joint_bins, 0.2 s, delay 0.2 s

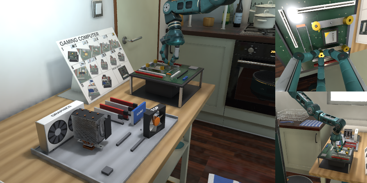R joints 50 48 33 14 -109 22, 419 -372 143, 10 -12 -99, 31 -94 15, 12, tips 0 -13 152, 13 8 152, -12 7 152. Torso joints 824. Base. Camera 583 759 488, 0 -91 -41, -100 1 0

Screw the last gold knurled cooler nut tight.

133 121 140 156 152 204 0 128 128 128 128 128 128 128 128 129 128 128 128 128
